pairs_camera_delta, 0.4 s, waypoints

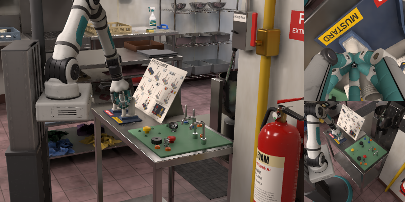R -148 23 2300, 19 91 36, 88 -32 34, 8, tips 0 -12 145, 12 -4 145, 7 10 145, -7 10 145, -11 -4 146. Base. Camera 756, 0 -96 -28

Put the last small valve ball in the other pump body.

position x=+0 y=+3 z=+1 grip=-1 thumb thumb_x=+0 thumb_y=-1 thumb_z=+0 index index_x=+0 index_y=+0 index_z=+1 middle middle_x=+0 middle_y=+1 middle_z=+0 ring ring_x=+0 ring_y=+1 ring_z=+0 little little_x=-1 little_y=+0 little_z=+0 | base forward=+0 left=+0 turn_left=+0.0
